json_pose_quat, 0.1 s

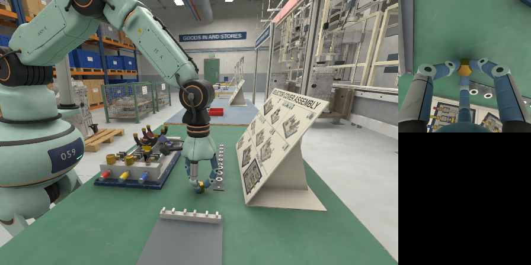R 577 -99 824, 0 -1 -100, 15 99 0, 19, tips 0 -17 146, 15 9 147, -16 9 146. Base. Camera 646 -556 1120, -14 95 -29, 99 14 -2
{"arm": {"position": [0.577, -0.099, 0.824], "rotation": [0.002, 0.074, 0.997, -0.002], "gripper": 0.019, "thumb": [0.000, -0.017, 0.146], "index": [0.015, 0.009, 0.147], "middle": [-0.016, 0.009, 0.146]}, "base": [0.000, 0.000, 0.000]}

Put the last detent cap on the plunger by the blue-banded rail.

{"arm": {"position": [0.577, -0.099, 0.833], "gripper": 0.004, "thumb": [0.000, 0.000, 0.138], "index": [-0.007, -0.004, 0.133], "middle": [0.005, -0.003, 0.133]}}
